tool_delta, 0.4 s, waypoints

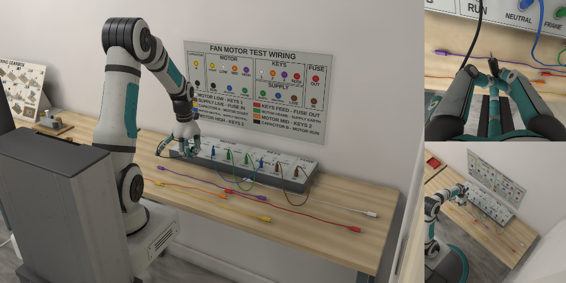R -119 713 1258, 3 100 1, 26 0 -97, 0, tips 0 -4 133, 11 -4 148, 5 4 136, -5 4 137, -111 -36 130. Base. Camera 814, -2 46 89, 100 5 0

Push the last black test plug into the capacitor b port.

R497470480491520438511t500517482i485502492m487485482r514484481l500500500 B500500500
